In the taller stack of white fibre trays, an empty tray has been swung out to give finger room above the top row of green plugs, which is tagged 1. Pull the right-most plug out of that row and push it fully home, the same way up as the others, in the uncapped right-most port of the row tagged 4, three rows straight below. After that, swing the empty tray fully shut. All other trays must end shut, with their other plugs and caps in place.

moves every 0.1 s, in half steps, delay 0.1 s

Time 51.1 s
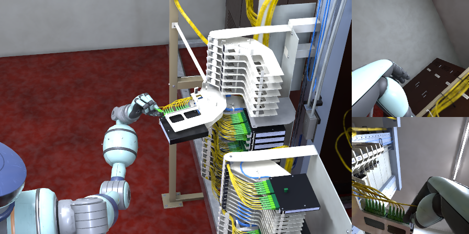C541 R486813618567492426493400505000t508548622i519538621m506543574r490541566e449863570 L338786608594495535535519408096t515512623i521394624m504394625r487393622e270860531

R500494494t507499502
R500492496t508503499i500499500m500500499r500500499
R498488496t509515493i502488494m500500497r500500497
R498486494t511524486i505479486
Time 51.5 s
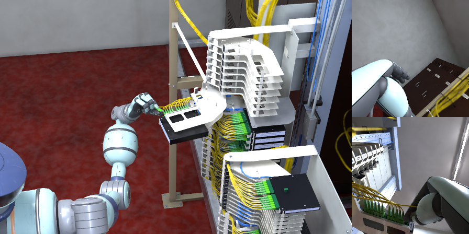C541 R486812618567492426493400505000t508550622i519539621m506544573r490541565e449863571 L338786608594495535535519408096t515512623i521394624m504394625r487393622e270860531

R500484494t510522488i504481487m500500497r500500497
R502482496t510519490i504484489m500500497r500500497
R502480496t510517492i503488492m500500497
R504480496t509516493i502490493m500500497r500500497e491478517
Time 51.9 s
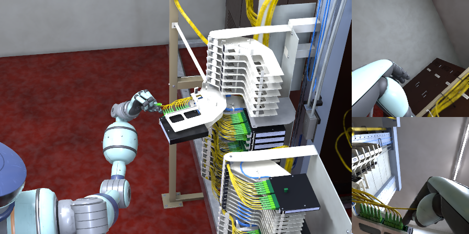C541 R486808617567492426493400505000t508554619i520533618m506545571r490541561e449862571 L338786608594495535535519408096t515512623i521394624m504394625r487393622e270860531

R506480496m500500497r500501497e491478517
R506480494i503488492m500500497
R506484494m500500497r500501497
R506488496m500500497
